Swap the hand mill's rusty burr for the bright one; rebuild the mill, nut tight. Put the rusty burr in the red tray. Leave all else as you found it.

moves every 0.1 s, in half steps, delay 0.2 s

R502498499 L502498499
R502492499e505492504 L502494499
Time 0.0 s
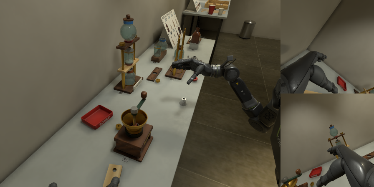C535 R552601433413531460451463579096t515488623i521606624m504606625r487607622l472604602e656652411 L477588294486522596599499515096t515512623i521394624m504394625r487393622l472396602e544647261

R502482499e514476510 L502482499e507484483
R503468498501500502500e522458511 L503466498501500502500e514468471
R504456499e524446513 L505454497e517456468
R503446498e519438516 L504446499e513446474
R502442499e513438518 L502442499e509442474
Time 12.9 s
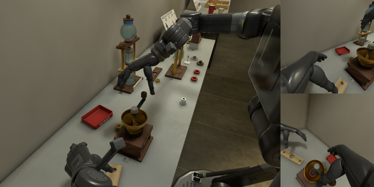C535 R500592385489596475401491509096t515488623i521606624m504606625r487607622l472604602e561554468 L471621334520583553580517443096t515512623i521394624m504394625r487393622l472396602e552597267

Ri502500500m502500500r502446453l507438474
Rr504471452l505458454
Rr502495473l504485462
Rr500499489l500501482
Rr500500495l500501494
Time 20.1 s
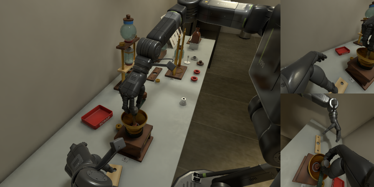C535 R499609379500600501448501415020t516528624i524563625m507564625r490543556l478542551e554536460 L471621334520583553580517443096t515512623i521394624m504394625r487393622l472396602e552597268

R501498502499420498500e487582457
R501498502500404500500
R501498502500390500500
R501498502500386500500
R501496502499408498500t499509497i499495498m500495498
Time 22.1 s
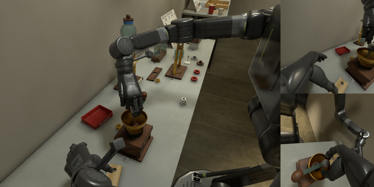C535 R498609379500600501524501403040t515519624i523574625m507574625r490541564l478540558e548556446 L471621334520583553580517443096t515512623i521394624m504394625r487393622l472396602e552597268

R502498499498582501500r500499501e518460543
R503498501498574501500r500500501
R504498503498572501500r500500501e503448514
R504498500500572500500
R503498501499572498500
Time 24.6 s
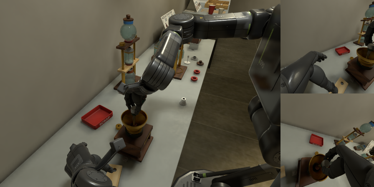C535 R498609378500600500448500585020t516528624i524563625m506564624r490540564l479539557e543550429 L471621333520583553580517443096t515512623i521394624m504394625r487393622l472396602e552597268

R502496504500388500500t500517495i498492498r500500497l501501498
R502496504500388500500t500518495m500494498r500500497l500500498
R502496504498392501500i498491497l500500498e535482572
R502496504497400499500t499517495r500501497l500500498
R502498504499410498500
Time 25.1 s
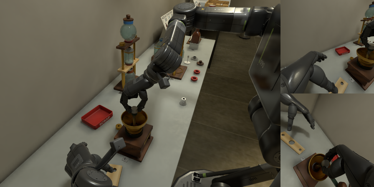C535 R499609378500600501401500489020t516529624i524563625m506564624r490540559l479540554e549544452 L471621334520583553580517443096t515512623i521394624m504394625r487393622l472396602e552597268

R499498503498420501500t499516495l500501498
R499496503498430501500
R499496503498434501500t499516495r500501499
R499496503499434498500
R499496503499434498500e499552494
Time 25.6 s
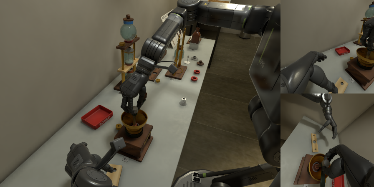C535 R499609379500600501435501424020t516529624i524564625m506564625r490541557l478541551e554540461 L471621334520583553580517443096t515512623i521394624m504394625r487393622l472396602e552597268

R498496501499432498500r499502499l500501500e495568482
R498496501497426499500e489576465
R499496503497412499500
R499496503500396500500
R498496501500386500500t498515495
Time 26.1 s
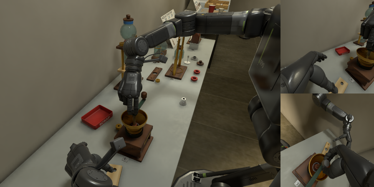C535 R499609379500600501485501401020t516529624i524564625m506564625r490543556l478542551e553552457 L471621334520583553580517443096t515512623i521394624m504394625r487393622l472396602e552597268

R500496500499396498500t498511497i499492498m500495498
R502496499499430498500t499503499i500498499m500499499
R502496499499468498500t500499500i500501500m500501500
R503496501500488500500t500499500i500502500m500502500
Rt500498500i499502500m500502500
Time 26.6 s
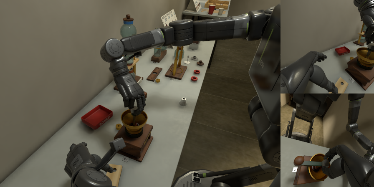C535 R498609379500600500567500426021t516529624i524565625m506565625r490543556l478542551e545555435 L471621334520583553580517443096t515512623i521394624m504394625r487393622l472396602e552597268

Rt500498500i499502500m500502500
Rt499494500i500506500m500506500r500499502l500499501
Rt499493500i500507500m500507500r500498504l500498503
Rr501497505l501498506
Rr500499506l501499503
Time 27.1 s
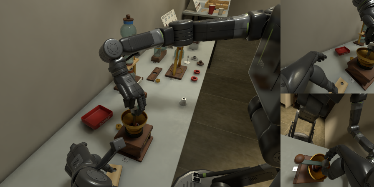C535 R498609379500600500569500428031t516524624i524570625m506570625r490543557l478542552e544555433 L471621334520583553580517443096t515512623i521394624m504394625r487393622l472396602e552597268

R503498501500510500500l500500502
R501498502500552500500r500501503l500500502e515504555
R502498504500592500500r500500502
R505498504500608500500m501500501r500500502
R505498502498608501500l501500501e540492594
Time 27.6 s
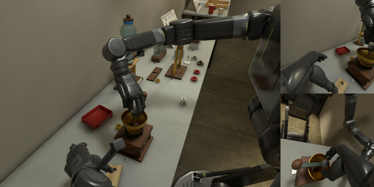C535 R498609379500600501550501413039t515520624i523574625m506574625r490541564l478540557e545555437 L471621333520583553580517443096t515512623i521394624m504394625r487393622l472396602e552597268

R504496498498596501500r500499501e532468574
R502496499498586501500l500500501
R502498499498578501500l500499501
R503498501498572501500e509452522
R504498503497570499500
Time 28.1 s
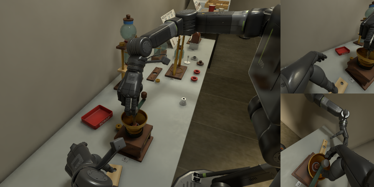C535 R498609379500600501466501406039t515520624i523574625m507574626r490540566l478540559e554551459 L471621334520583553580517443096t515512623i521394624m504394625r487393622l472396602e552597267

R504496503499568498500e497468499
R503498501500574500500
R502498499500580500500
R502498499498586501500
R500496500499596503500e473518453
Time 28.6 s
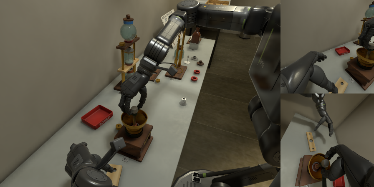C535 R499609379501600501416501446039t515520624i523574625m507574626r490540566l478539559e555543461 L471621334520583553580517443096t515512623i521394624m504394625r487393622l472396602e552597268

R501496502501608502500
R500498500500614500500e461518412
R500498500500616500500t500502501i500498500m500497500
R503498501502616499500t500504501i500495500m500494500
R505500502501616497500t500505500e476520398
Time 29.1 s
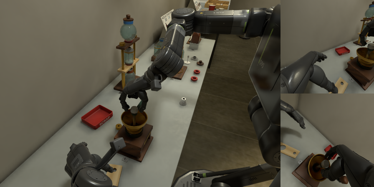C535 R498609379500600499403500525039t515520624i523574625m507574626r490540566l478539559e548548448 L471621334520583553580517443096t515512623i521394624m504394625r487393622l472396602e552597268

R505498502501618497500t500506500i500495500m500494500e481506399
R504496503502612499500t500506500i500495500m500494500e487504405
R504498500502572499500t500505500i500495500m500494500
R503498501500528500500t500501500i500495500
R504498503500506500500i500495500m500499499
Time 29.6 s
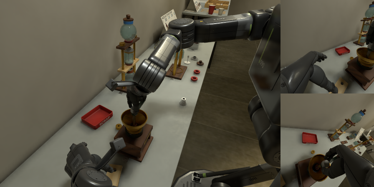C535 R498609379500600500479500598024t515527625i523566625m507565626r490540566l478539559e542552423 L471621333520583553580517443096t515512623i521394624m504394625r487393622l472396602e552597268

R504498503500496500500t501505498i500499499m499496498
R503500501500458500500t502513497i500497499m499494498r500501498l501500499e499480528
R503498501500416500500t502517495i499495498m500492497r500500497l501500497
R501496502500392500500t501515496r500500497
R502498504500388500500t500516496i499493498m500492497r500500497l501500497
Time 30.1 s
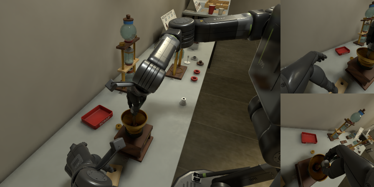C535 R498609379500600500465500594021t515528624i524564625m506564626r490540565l479539559e542552423 L471621334520583553580517443096t515512623i521394624m504394625r487393622l472396602e552597268

R501498502500386500500t500515496i499494498r500500497
R501498502500388500500t500517495i499493498r500500497l501501498
R501498502499386498500t500519495i499492498m500491497r500500497l500500498
R501498502497388499500t500520494l500500498e538482582
R502498504498396501500t499519494r500501497l500500498
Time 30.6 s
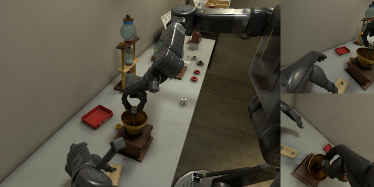C535 R499609379500600501402500520020t516528624i524563625m506563625r490540560l479540554e546545445 L471621334520583553580517443096t515512623i521394624m504394625r487393622l472396602e552597268

R502498504498406501500i498492497l500501498
R501498502499416498500
R501498502497426499500e506478511
R501498502497434499500m499490496r499501499l500501499
R499498503498436501500
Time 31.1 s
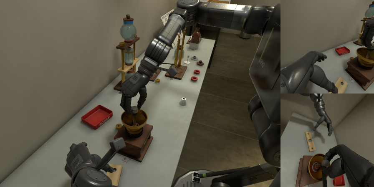C535 R499609379501600501422501437019t515529624i524563625m507564626r490541557l479540552e554540460 L471621334520583553580517443096t515512623i521394624m504394625r487393622l472396602e552596268

R499498503500434500500e497544495
R499498503500432500500r500502499l500501500e495564487
R501498502498430501500e495576478
R501498502498418501500e485574454
R501498502500402500500
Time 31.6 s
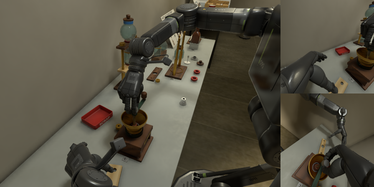C535 R499609379500600501471501404019t516529624i524564625m506563626r490543556l478542551e554546460 L471621334520583553580517443096t515512623i521394624m504394625r487393622l472396602e552597267

R501498502500390500500
R501498502500386500500t498517495
R501496502500408500500t499508498i499496499m500496499
R503496501502448499500t500499500i500501500m500500501
R503496501502478499500m500501500
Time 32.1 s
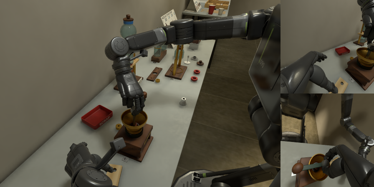C535 R498609379500600499557499418020t516529624i524564625m506563626r490543556l478542551e547556441 L471621334520583553580517443096t515512623i521394624m504394625r487393622l472396602e552597268

Rt499499500i500501500m500502500
Rt499499500i500502500m500502499
Rt499497500i500503500m500503500
Rt499492500i500509500m500509500r500499502l500499501
Ri500507500m500508500r500498506l501498505
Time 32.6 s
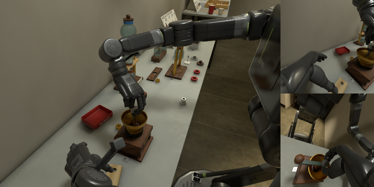C535 R498609379500600499569499428025t516526625i524567625m506566626r490543556l478542551e544555432 L471621334520583553580517443096t515512623i521394624m504394625r487393622l472396602e552597268

Rr500498504l500498504
Rr500497504l501499506
R501500502501530502500m501500499r500499505e507500535
R501500502501574502500l501499504
R503498505500604500500r500501503l500500502
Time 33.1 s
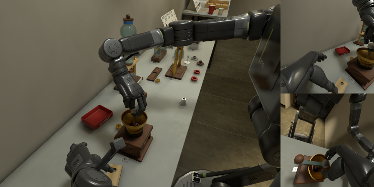C535 R498609378500600500568500427040t515519625i524574625m506575626r490540561l478540557e544555432 L471621334520583553580517443096t515512623i521394624m504394625r487393622l472396602e552597268

R505496504498610501500r500500502l500500501e543500604
R505496502498602501500r500500501e537476584
R504498500498590501500
R502498499498582501500e517458541
R502498499498576501500
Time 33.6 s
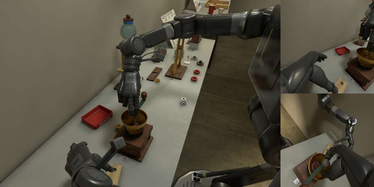C535 R498609379500600501487501401040t515519625i524574625m507574625r490540566l479539560e552554455 L471621334520583553580517443096t515512623i521394624m504394625r487393622l472396602e552597267

R503496501498574501500e502448512
R505498502497570499500
R504498503499570498500
R503498501500578500500
R500498500501584502500
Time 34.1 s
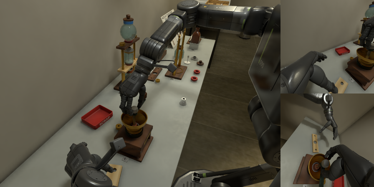C535 R499609379500600500428501430040t515519625i524574625m507574625r490540566l479539560e555543462 L471621334520583553580517443096t515512623i521394624m504394625r487393622l472396602e552597268

R500498500499592503500
R500498500500604500500e469520440
R500498500500614500500
R500498500500616500500e463520407
R503500501500614500500t500506500i500495500m500496500
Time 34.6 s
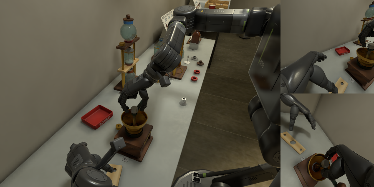C535 R498609379500600500400500507040t515519625i524574625m507574625r490540566l479539560e550547454 L471621334520583553580517443096t515512623i521394624m504394625r487393622l472396602e552597268

R504498503502614499500e473522397
R505500502501616497500t500505500i500495500m500496500e479512398
R505498502501618497500t500505500i500495500m500496500e485508402
R505498502502590499500t500505500i500495500m500496500e492508423
R504498500502546499500t500505500i500495500m500496500
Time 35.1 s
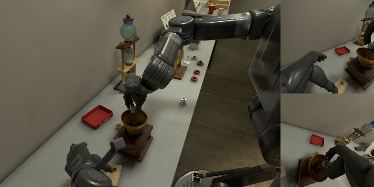C535 R498609379500600499455501589030t515524625i524569625m507570625r490540566l479539560e543552430 L471621334520583553580517443096t515512623i521394624m504394625r487393622l472396602e552597268

Rt500499500i500495500m500496500
Ri500499500m500495500
R502498504500474500500t501508498i499498499m500498499l500500499
R503498501500430500500t502517495i499495498m499497498r500500497l500500497e500476547
R503498501500400500500t501520495i499493498m499496498l501500497
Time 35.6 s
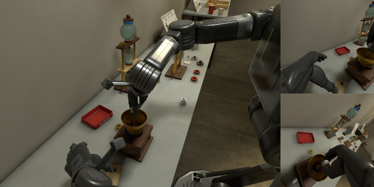C535 R498609379500600500483500599023t515526625i524564626m507564625r490540566l479539560e542553420 L471621334520583553580517443096t515512623i521394624m504394625r487393622l472396602e552597268

R502498504500390500500t501517495m500495498r500500497
R502498504498386501500t501518495i499492498m500494498r500500497l501501498
R500498504498386501500i498491497m500493497l501500498
R500498504500386500500r500500497l500500498
R502498504500388500500r500500497l500500498e535480581
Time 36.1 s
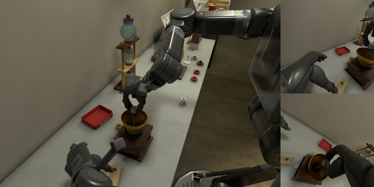C535 R499609378500600500411500546020t515529624i524564625m506565625r490540562l479540556e544547439 L471621334520583553580517443096t515512623i521394624m504394625r487393622l472396602e552597268

R502496504500392500500
R502498504498400501500t500519494m500494498r500501498l500501498
R502498504497410499500e521476536 L503498501
R501498502498422501500
R499498503498430501500t500517494r499501499l500501499
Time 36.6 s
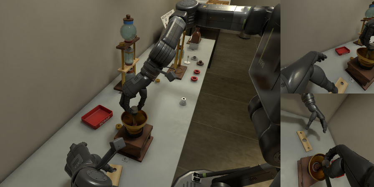C535 R499609379500600501411501454020t516530624i523564625m506565624r490540558l479540553e553542459 L471621334520583553580517443096t515512623i521394624m504394625r487393622l472396602e552596268

R499498503498434501500
R499498503500434500500
R498496501500432500500t500517495r500501499l500500499e499558494
R498496501498430501500e496574484
R498496501497424499500e488578464
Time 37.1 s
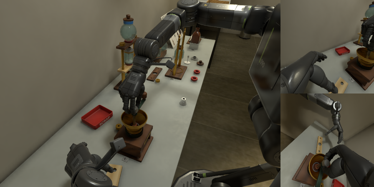C535 R499609379500600501455501411020t515530624i523564625m506565625r490541557l478542552e554541461 L471621333520583553580517443096t515512623i521394624m504394625r487393622l472396602e552596268

R499496503499410498500
R500498500500394500500
R500498500500386500500
R500496500499396498500t499511497i499494499m500496499r500501500
R502496499499434498500t500503500i500498500m500499500r500501500
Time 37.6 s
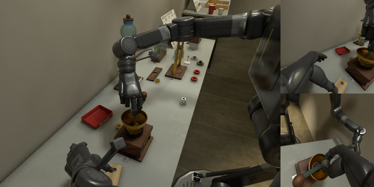C535 R499609379499600500534501406020t515530624i524564625m506565625r490542556l478542551e550556449 L471621334520583553580517443096t515512623i521394624m504394625r487393622l472396602e552597268

R502496499500468500500t500499500i500501500m500501500r500499500
Rt499499500m500502500r500499500
Rt499499500i500502500m500502500
Rt499498500i500502500m500503500
Rt499492500i500507500m500507500r500499502l500499501
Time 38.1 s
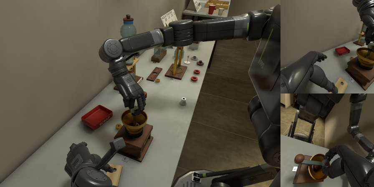C535 R498609379500600500569500428024t516527625i524566626m506567625r490542556l478541551e544555433 L471621334520583553580517443096t515512623i521394624m504394625r487393622l472396602e552597268

Ri500507500m500506500r500498503l501498505
Rr500499506l501498505
R504498503l501498504
R504498503500514500500r500500503l500500504
R504498503500554500500r500500502e516506561
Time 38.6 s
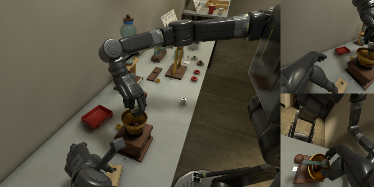C535 R498609378500600500569500428039t515520625i524574626m506574625r490540561l479539555e544555432 L471621333520583553580517443096t515512623i521394624m504394625r487393622l472396602e552597267

R502498504500594500500r500500502l500500502
R505498504500608500500r500500502l501500501e543504608
R504498503498610501500r500500502e541488596
R504496498498596501500l500500501e532468571
R504496498498584501500
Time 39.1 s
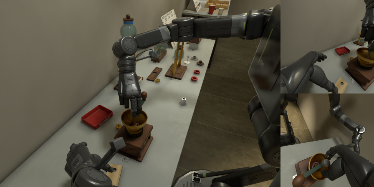C535 R498609379500600501511501401040t515519625i524574626m506574625r490540565l479539559e550556449 L471621334520583553580517443096t515512623i521394624m504394625r487393622l472396602e552597267

R502498499498578501500
R503500501498574501500e506452520
R503498501498568501500
R504496503500568500500
R503498501499574498500
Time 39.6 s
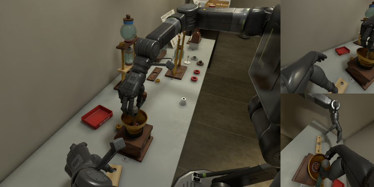C535 R498609379500600501442500419040t515519625i524574626m506574625r490540566l478539560e555546462 L471621334520583553580517443096t515512623i521394624m504394625r487393622l472396602e552597268

R503496501500580500500
R500496500498588501500e482514469
R500496500499598503500
R500498500500610500500e465520428
R502498499500614500500
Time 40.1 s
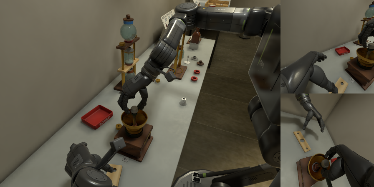C535 R498609379500600500403500477040t515519625i524574626m506574625r490540566l478539560e553545459 L471621334520583553580517443096t515512623i521394624m504394625r487393622l472396602e552597267

R503498501502616499500t500503500i500496500m500498500e464522401
R504500503502618499500t500506500i500494500m500495500
R503498501502618499500i500494500e476518398
R504500500502616499500t500505500i500494500m500495500e482508401
R504498503502606499500t500505500i500494500m500495500e488502412
